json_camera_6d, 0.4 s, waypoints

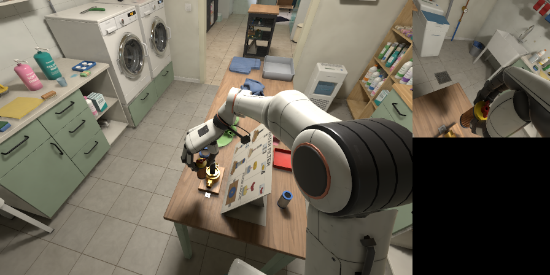R -19 107 747, 0 70 71, -97 18 -17, 29, tips 21 40 176, 33 89 178, 9 91 178, -14 60 80, -31 60 72. Camera 817, 0 -70 -71
{"arm": {"position": [-0.019, 0.107, 0.747], "rotation": [0.244, 0.690, -0.681, -0.970, 0.175, -0.170], "gripper": 0.029, "thumb": [0.021, 0.040, 0.176], "index": [0.033, 0.089, 0.178], "middle": [0.009, 0.091, 0.178], "ring": [-0.014, 0.060, 0.080], "little": [-0.031, 0.060, 0.072]}}

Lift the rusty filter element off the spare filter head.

{"arm": {"position": [-0.069, 0.204, 0.761], "rotation": [0.245, 0.693, -0.678, -0.970, 0.172, -0.174], "gripper": 0.014, "thumb": [0.023, 0.064, 0.169], "index": [0.031, 0.077, 0.175], "middle": [0.009, 0.079, 0.173], "ring": [-0.015, 0.060, 0.079], "little": [-0.031, 0.060, 0.072]}}
